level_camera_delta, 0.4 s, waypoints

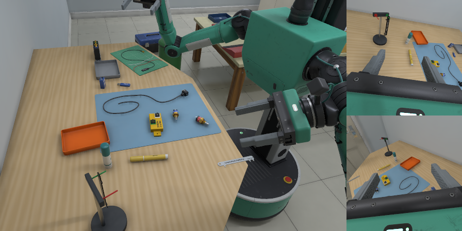R -121 330 1029, -29 24 -93, -95 0 30, 110. L 175 369 410, -91 41 10, 3 -16 99, 78. Camera 648, 3 65 76, 100 -5 0

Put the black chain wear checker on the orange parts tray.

R500500500500500500500 L383550497502473473478
